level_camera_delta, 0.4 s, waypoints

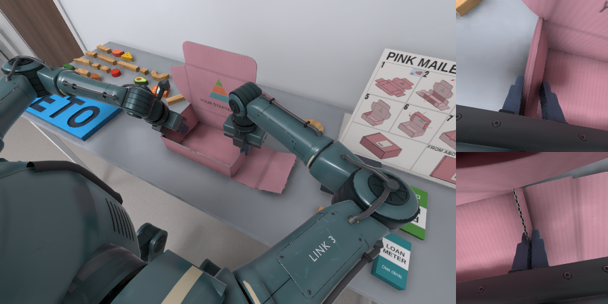R 45 503 389, 5 100 8, 89 -1 -46, 3. L -166 499 488, 26 86 45, 88 -1 -48, 26. Base. Camera 1303, -1 80 61, 100 1 0

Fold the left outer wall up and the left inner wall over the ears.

R500504500499500500497 L492510504500500501474 B500500500
